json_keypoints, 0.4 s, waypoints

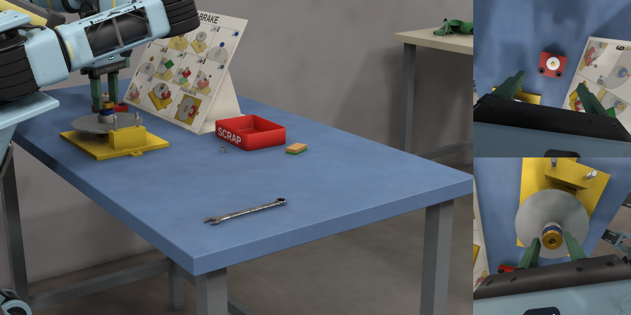R 368 52 94, -1 0 -100, -88 -48 1, 48. L 469 273 133, 0 1 -100, 100 0 0, 103. Base. Camera -326 -1636 533, 50 81 -31, 84 -54 -2
{"right": {"points": [368.4, 51.9, 213.6, 397.5, 68.1, 93.4, 337.6, 35.7, 93.8]}, "left": {"points": [468.5, 271.7, 253.1, 530.3, 273.2, 133.3, 407.7, 272.7, 132.9]}, "base": [0.0, 0.0, 0.000]}

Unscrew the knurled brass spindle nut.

{"right": {"points": [368.2, 50.6, 213.8, 398.3, 36.3, 93.6, 337.3, 66.6, 94.0]}, "left": {"points": [468.5, 271.6, 252.8, 530.3, 273.1, 133.1, 407.6, 272.7, 132.6]}, "base": [-0.1, 0.0, 0.000]}
